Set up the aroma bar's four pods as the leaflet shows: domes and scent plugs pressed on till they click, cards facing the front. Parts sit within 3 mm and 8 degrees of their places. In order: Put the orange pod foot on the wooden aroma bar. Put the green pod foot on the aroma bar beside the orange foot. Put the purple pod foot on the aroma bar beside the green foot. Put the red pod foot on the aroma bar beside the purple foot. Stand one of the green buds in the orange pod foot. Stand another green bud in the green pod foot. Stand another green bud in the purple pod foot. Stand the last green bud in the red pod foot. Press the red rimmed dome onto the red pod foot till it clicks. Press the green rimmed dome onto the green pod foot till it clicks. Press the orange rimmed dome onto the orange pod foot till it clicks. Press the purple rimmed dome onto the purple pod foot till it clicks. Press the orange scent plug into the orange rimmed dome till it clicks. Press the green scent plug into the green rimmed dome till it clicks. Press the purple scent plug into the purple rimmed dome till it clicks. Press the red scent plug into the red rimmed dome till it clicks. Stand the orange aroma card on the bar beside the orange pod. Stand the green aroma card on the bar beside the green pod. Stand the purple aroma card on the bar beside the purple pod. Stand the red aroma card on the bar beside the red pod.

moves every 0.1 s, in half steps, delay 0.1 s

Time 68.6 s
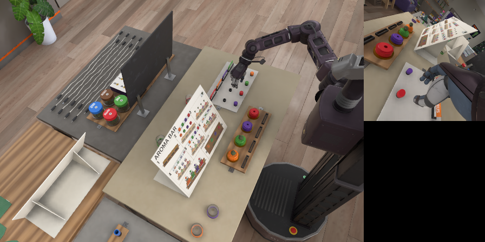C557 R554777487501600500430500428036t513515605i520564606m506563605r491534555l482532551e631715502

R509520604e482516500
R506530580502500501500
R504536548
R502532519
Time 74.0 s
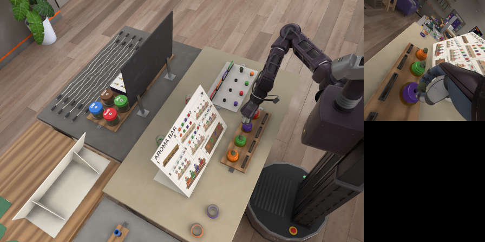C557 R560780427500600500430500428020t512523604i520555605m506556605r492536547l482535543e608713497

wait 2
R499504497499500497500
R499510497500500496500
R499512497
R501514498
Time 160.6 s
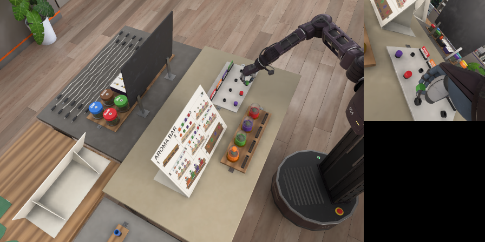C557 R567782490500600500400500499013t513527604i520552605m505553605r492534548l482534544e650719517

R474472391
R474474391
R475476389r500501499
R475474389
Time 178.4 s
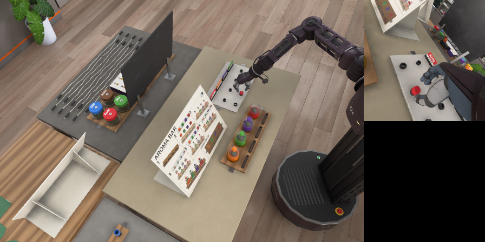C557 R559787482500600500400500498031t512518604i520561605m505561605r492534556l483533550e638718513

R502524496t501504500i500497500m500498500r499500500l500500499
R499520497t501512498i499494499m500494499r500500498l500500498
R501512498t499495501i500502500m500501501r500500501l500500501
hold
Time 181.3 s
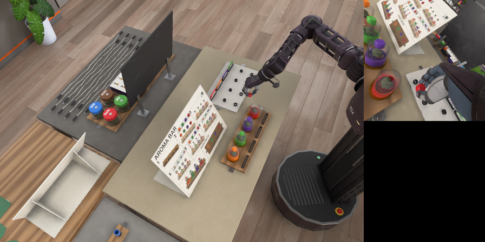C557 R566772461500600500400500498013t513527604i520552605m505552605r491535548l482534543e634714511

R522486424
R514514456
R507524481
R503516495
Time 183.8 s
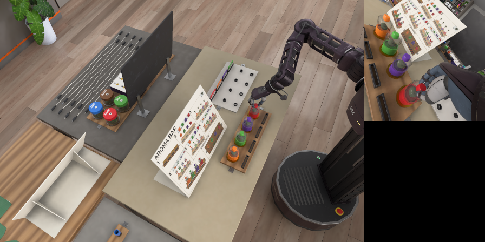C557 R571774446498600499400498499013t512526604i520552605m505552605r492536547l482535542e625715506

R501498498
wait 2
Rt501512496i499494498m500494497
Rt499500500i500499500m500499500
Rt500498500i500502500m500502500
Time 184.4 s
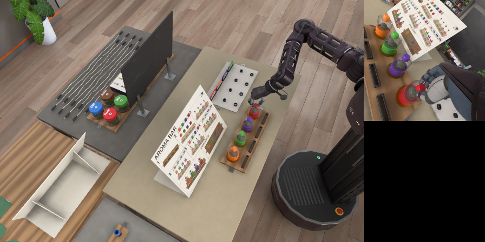C557 R571774446498600499400498498015t512525604i520552605m505552605r492536547l482535542e626715506

Rt500496500i500504500m500504500
Rt500495500i500506500m500506500r500500501l500500501
Ri500506500m500506500r500500503l500498504
Ri500503500m500503500r500499503l500499503
Rr500498505l501498505
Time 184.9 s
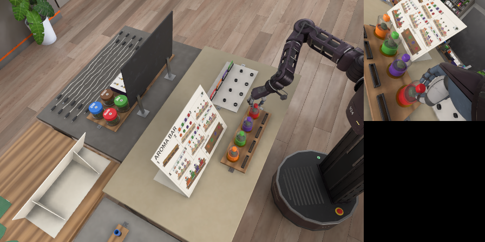C557 R571774446498600499400498499025t512520604i520558605m505558605r492536548l482535544e626715506

R501486498r500499503l500500503
R500464500r500500503
R486454520502506501500t501503500i500499500m500499500r500499503l500500502e514476509
R466466553501514503500t501511498i500495499m500495499r500499501l501499501e521482512
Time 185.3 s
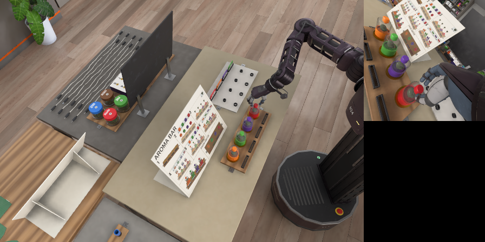C557 R570771446498600499400498499028t512519604i520559605m505559605r492535553l482534548e626714506

R450486578502522505500t501504500i500498500m500499500r500499502l501499501
R443506588502524505500t501511497i499494498m500494498r500500499l501500499
R440518589502524505500t500501500i500499500m500499500r500500501l500500501
R440520589502524505500t501509497i500495499m500494498r500501499l500500499
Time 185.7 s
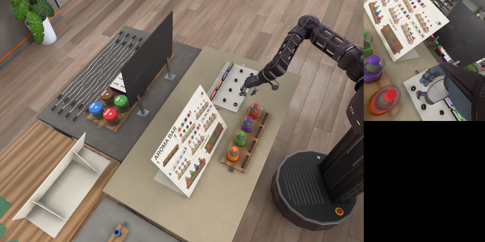C557 R561767460496600500401496512017t513526603i520556605m505556604r492534555l482533549e630712509

R441520587503524508500t499498501i500501501m500501501r500500501l500500501
R441520587503524508500t500507498i500496499m500496499r500500499l500500499
R441520587504524506500t499497501i500501500m500501501r500500501l500500501
R440520589504524506500t499493502i501502501m500502501e477504487
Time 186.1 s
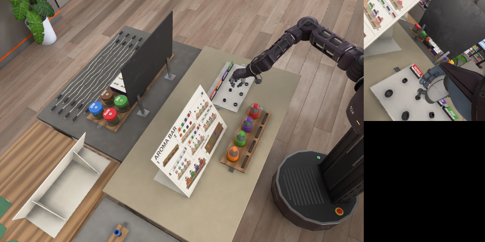C557 R548772479492600502404492528010t513531602i519553604m505553604r492534555l482533549e629715508

R444526586503524508500e468504483
R446534583503526508500e465516475
R456542565504520506500e465524475
R474544536503510504500
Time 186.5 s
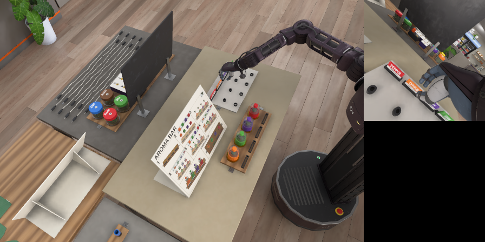C557 R536777497489599505411488544017t512525604i520555605m505555605r492534555l482533550e624717504

R489534515
R498518504
hold
hold
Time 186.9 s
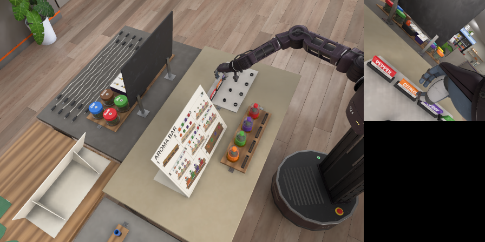C557 R532785502488599506413486548018t512524604i520555605m505555605r492534555l482533550e620720502

hold
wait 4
R502496496
hold
hold
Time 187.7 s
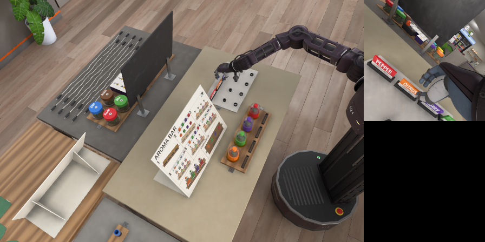C557 R532784502488599507413486548018t512524604i520555605m505555605r492534555l482533550e620720502

hold
R503510499t501503500i499498500m500499500
R503522499t501509498i499495499m500497499r500500499l500500499
R501526498t501504499i500498499m500499499r500499500l501500500
R501522498t501508498i500495499m500496499r500500499l500500499
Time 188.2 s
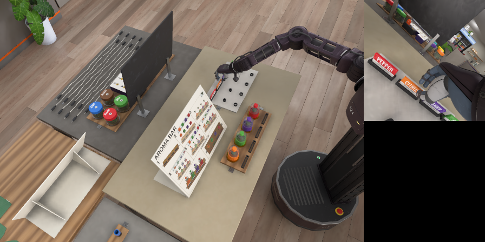C557 R532787502488599507413486548011t513529604i520552605m505553604r492534555l482533550e620721501

R502514496t500496501i500501501m500500501r500500501l500500501
hold
hold
Rt499503501i500495500m500496501
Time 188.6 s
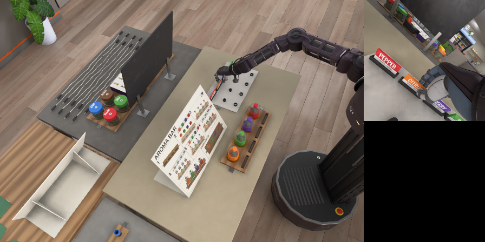C557 R532790502488599507413486548012t513527604i520552606m505552605r492534556l482533550e619723500

Ri500494500m500495500
Rt500505500i500494500m500495500
Rt500506500i500494500m500494500
Rt500506500i500494500m500495500
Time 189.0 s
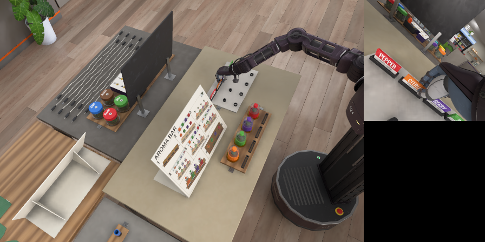C557 R532790502488599507413486548004t512531605i520547606m505548605r492534556l482533550e619723500

Rt500502499i500497499m500498499
R503498499500502500500t501509496i499495497m500497497r500500499l500500499
Rt502516493i498492496m499495496r500500497l501500498
Rt503520491i497490496m499493496
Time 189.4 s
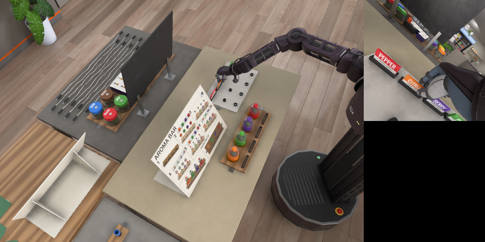C557 R532790502488599507414486549001t512532605i521545606m505546605r492534555l482533550e619723500

Rt502519492l501500498
R502486496m500492496r500500498l501500498
R502462490t502517493r500500498
R508444468r500500498l500500498
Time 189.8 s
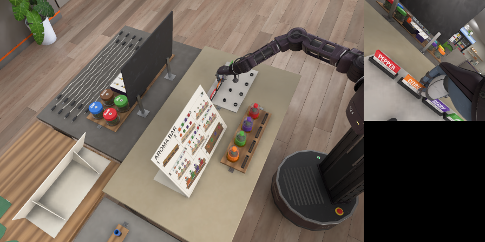C557 R532788502488599507414486549000t512533604i520545606m505546605r492534552l483533547e619722501

R515442436499500502500
R519452407t503518493r500500498l500500498
R519466394497500501500e488478492
R519474390
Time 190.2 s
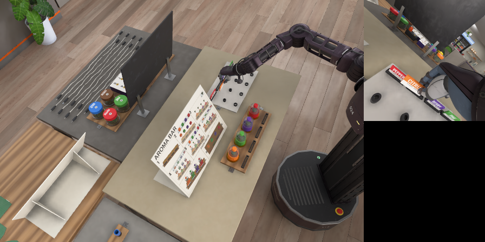C557 R535778488487599506414485549000t512533604i520545606m506546605r492534550l482533545e621718502

R522476389r500501498l500501499
R522476389497500501500
R522476389
R522478389
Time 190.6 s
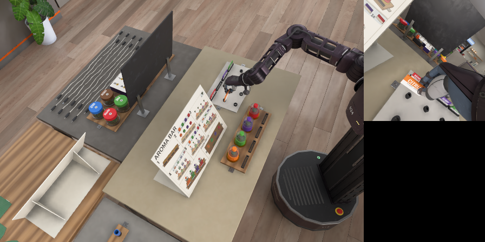C557 R539773466486599505414485549000t512533604i520545606m506546605r492534548l482534544e616716498

R522478389498500499500r499501499l500501499
R522478389496500500500
R522476389
R521476390497498501500e452382404
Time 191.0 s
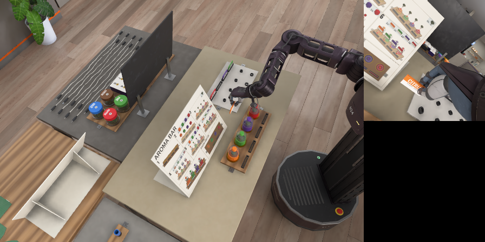C557 R544769443486599502414486549000t512533604i520545606m506546605r491535547l482535543e608715489

R521474390e459376390
R522472393e471408389
R524476392498502499500e480434391
R522476393497500501500e490436385
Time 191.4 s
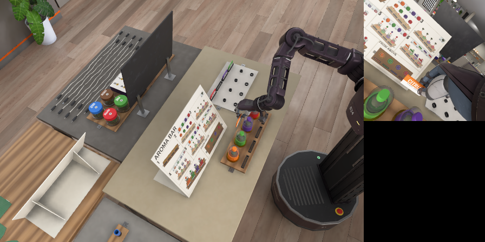C557 R548764421485599502414486549000t512533604i520545606m506546605r491535547l482535543e599695468

R523476391497500501500e497448388
R522476389497500501500e499472400
R522478389497500501500
R522500398
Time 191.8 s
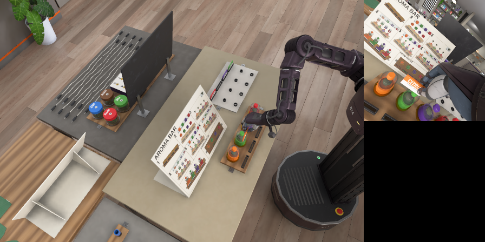C557 R553759399484599500414486550000t512533604i520545606m506546605r491535547l482535543e598685445

R519534407497500501500
R512564433e484564446
R506578463e480580473
R501578489e482576491
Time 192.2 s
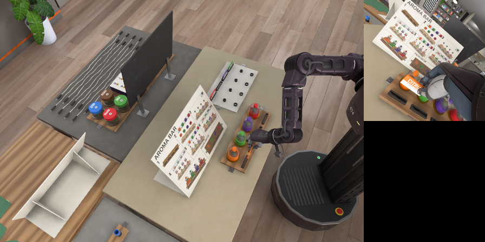C557 R556768382484599499414486550000t512533604i520545606m506546605r491535547l482535543e597692430

R495568502e487566500
R490556506e491552505
R491546505e494544504
R494532504e496534505
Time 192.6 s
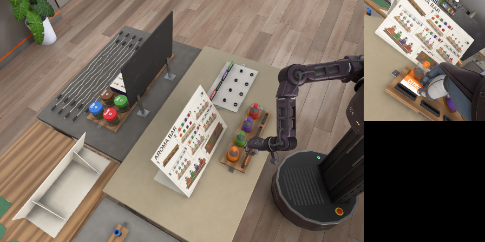C557 R554781383484599499414487550000t512533604i520545606m506546605r491535547l482535543e594706429

R499516502
hold
hold
hold
hold
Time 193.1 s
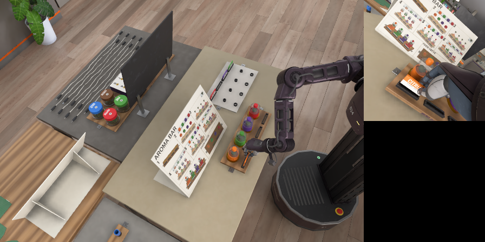C557 R554784383484599499414487550000t512533604i520545606m506546605r491535547l482535543e593710429

R499502502495502497500
R499504502491504496500e499496506
R499504502492504498500
R501502498e502490492
R503506499e502494492
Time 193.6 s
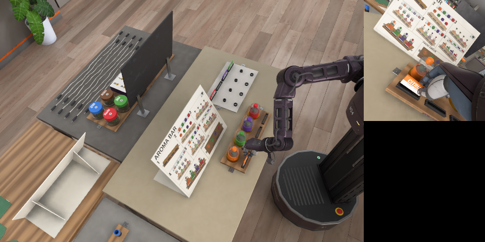C557 R553785383485599495415490552000t512533604i520545606m506546605r491535547l482535543e593710430

R503508499
R504508502
R504504502501500498500
R501502498509500495500e500514496
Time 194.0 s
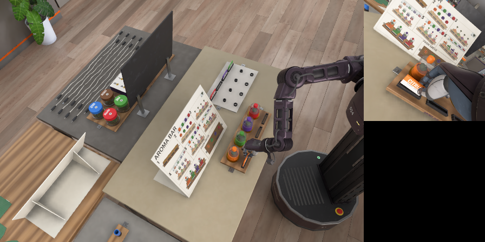C557 R553787383485599494415490552000t512533604i520545606m506546605r491535547l482535543e593710429

R499502493515500492500
R501508494512500493500t504518493m499493497r500501499e501524485
R502510496e500518496
Re499512502
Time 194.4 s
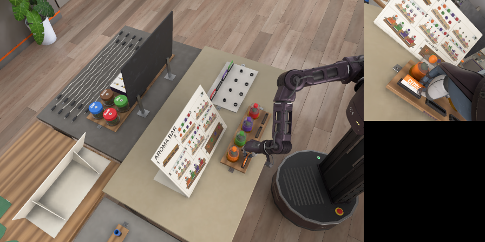C557 R553788383490599502415490552000t512533604i520545606m506546605r491535547l482535543e593713427

hold
hold
hold
Rt502514495i498492497m499494498
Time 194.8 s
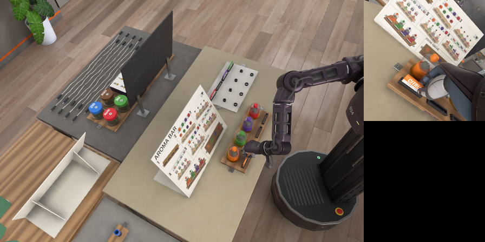C557 R553789383490599502415490552000t513533604i520545606m505546605r491536547l482535543e593714428

Rt501505498i500497499m500498499
Rt500499500i500501500m500501500
Rt500497500i500503500m500503500
Rt500496500i500505500m500505500
Rt500494500i499508500m500507500r500499503l500500501
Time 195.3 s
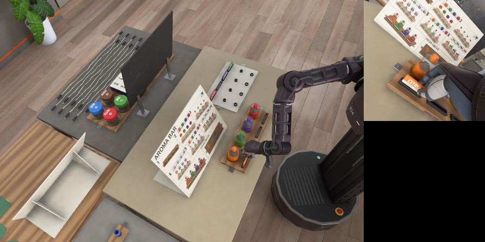C557 R553789383490599502415490552005t512530605i520547606m505548605r491536547l482535543e593714428

Rt500496500i500505500m500504500l500498505
Rr500498506l500499504
R503496499r500499503l500499502
R504476497l500500501e501478498
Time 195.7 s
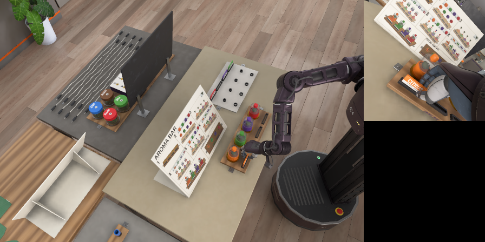C557 R553789383490599502415490552014t512526605i520553606m505553605r492534551l482533547e593714428

R506448496i500500499r500500502l500500501e503454499
R506420501e506428505
R503408512t500498500i500502500m500502500l501500501e510416516
R496412542i500502500r500500502l501500501e515406529
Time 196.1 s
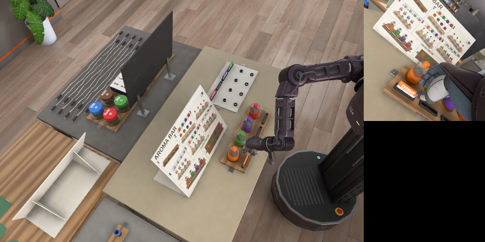C557 R554777383490599502415490551015t512526605i520553605m505553605r492534554l481533548e594706428

R491428571e518412551
R488460596l500500501e512444572
R484488610502500501500l500500501e507474588
R482506613e507492589
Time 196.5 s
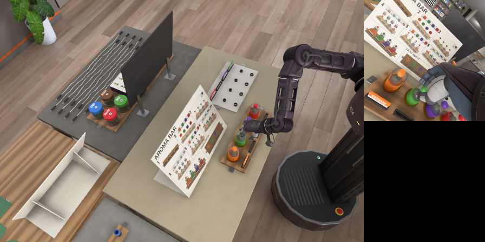C557 R551765399489599502415490551018t512524605i520554605m505555605r492534555l482533549e597689438

R482510613e511498589
R485510612503500499500e515500589
R485508612
R487508613502498501500e524522600
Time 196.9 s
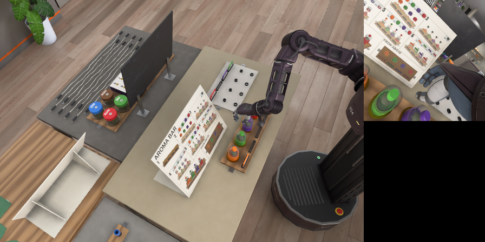C557 R547767423490599503415489551018t512524605i520555605m505555605r492534555l482533550e598688457

R489510612502498501500e530534605
R493510614e537548608
R495508613502500501500e544552603
R499508615e552550595
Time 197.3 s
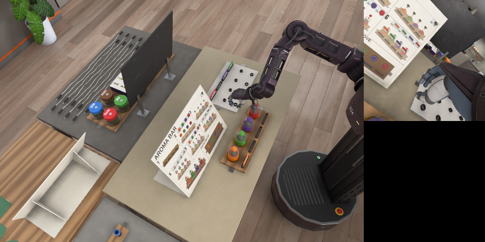C557 R544769446489599503414489550018t512524605i520555605m505555605r492534555l482533550e604694478

R502510614502500501500e557544585
R503510612e563546578
R504508613502500501500e561544567
R510508615e563538558
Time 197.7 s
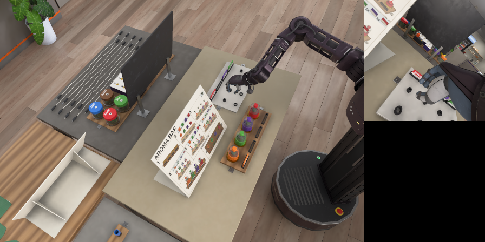C557 R543772470489599504414489550018t512524605i520555605m505555605r492534555l482533550e615704496

R512508614502498501500
R515508613
R519508611503500504500
R519508611
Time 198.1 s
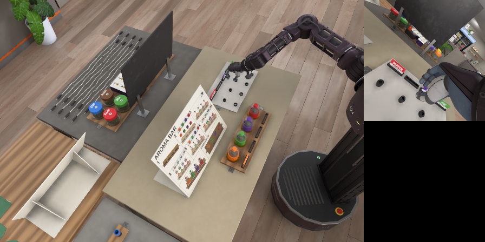C557 R545774494489599505414488549018t512524605i520555605m505555605r492534555l482533550e628710507

R519508611502500501500
R520508611
R520510611502500501500
R519518611
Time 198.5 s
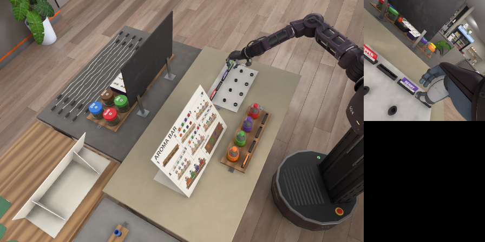C557 R549776518488599506414487549018t512524605i520555605m505555605r492534555l482533550e637713513

R518526602502498501500
R513534570
R507538537502500501500
R502526510
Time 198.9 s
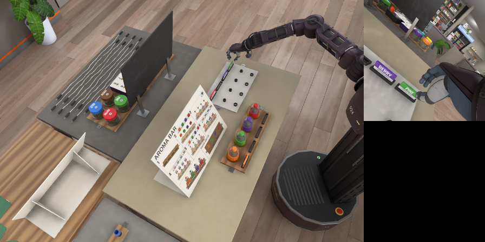C557 R551782536488599506413487548018t512524605i520555605m505555605r492534555l482533550e640716514

R500510500
hold
hold
hold
R501510498t501503499i500499500m500498499
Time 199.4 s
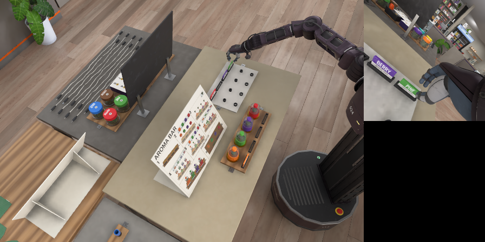C557 R551784537488599506413486548018t512524605i520555605m505555605r492534555l482533550e638717513

R503522499t501509498i500497499m500496498r500500499l500500499
R504528497t500503500i500499500m500498500r500500501l500499500
R502522496t501507498i499497499m500497499r500500499l501500499
R502512496t501512496i499494498m500494498r500500497l501500498
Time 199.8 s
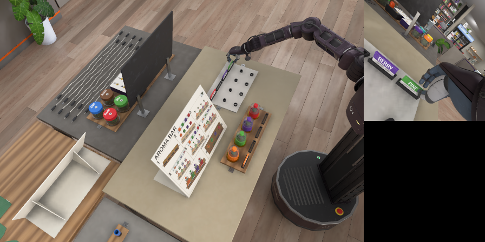C557 R551788537488599506413486548010t513530603i520553605m505552604r492534555l482533549e637719512

R501504498t500496501i500500501m500501501r500500501l500500501
Rr500500501
Rt499495502i501503501m500502501
Rt500507498i500497499m500496499r500500499l500500499
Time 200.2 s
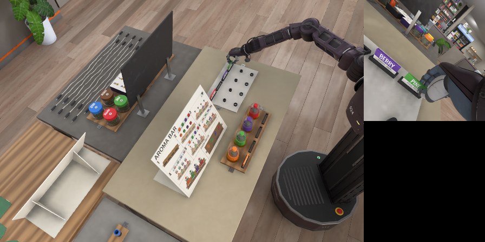C557 R551790537488599506413486548010t513529604i519552605m505552605r492534555l482533549e636719512

R502498496t501516495i499493498m500492497r500500497l501500498
Rt500503500i500496500m500496500r500500501l501500500
Rt500494502i500499501m500502501
Rt500501500i500500499m500499500r500500501
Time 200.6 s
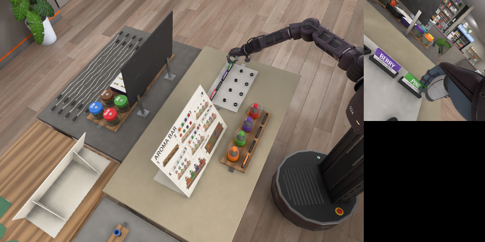C557 R551790537488599507413486548002t513534603i519549605m505549604r492534554l482533549e636719512

Rt501509496i499497498m500496497r500500498l500500498
Rt502517493i499493497m499491496
Rr500500497
Rt501512495i499493498l501500498
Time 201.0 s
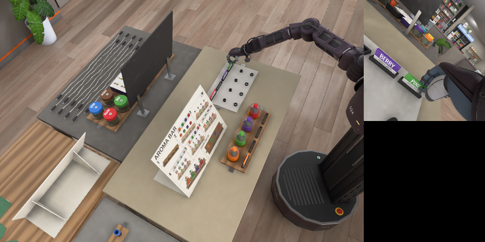C557 R551790537488599506413486548001t513535603i519548604m505548604r492534554l482533548e636719512

Rm500493497r500500498
Rt501513495r500500498l501501498
Rr500500498l500500498
hold
R503484495r500500498l500500498
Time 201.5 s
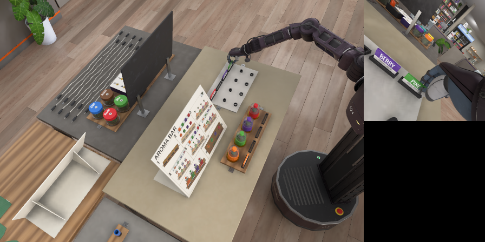C557 R551790537488599506413486548000t513534603i519547604m505547604r492533551l483533545e636719512

R502460490
R505446467
R508446431
R510456403499500502500r500501499l500501500
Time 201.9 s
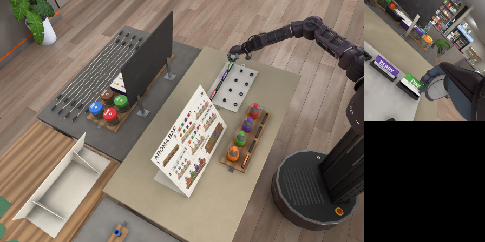C557 R552784535488599506413486548000t513534603i519547604m505547604r492533549l482533544e640717514

R512466391
R512474386497500501500
R511480388
R510482385
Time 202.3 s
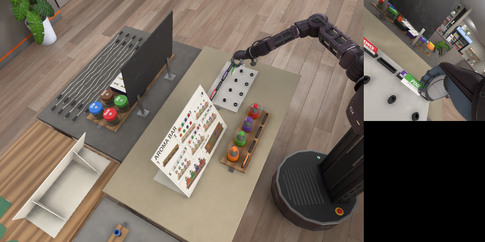C557 R554776514486599506414485548000t513534603i519547604m505547604r492534548l482534543e644716515

R510480385496500500500r499501499l500501499
R512480386e468488487
R512480386e458484480
R512480386
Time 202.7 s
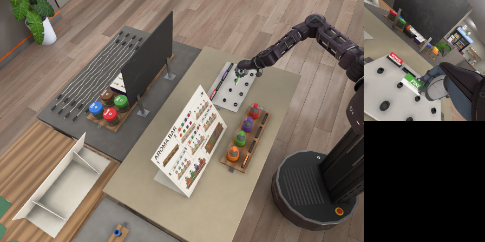C557 R557772491486599504414486549000t513534603i519547604m505547604r491535547l482535543e639715513

R512480386497498501500
R512478386
R512480386e431468454
R513480384498500499500e422438436
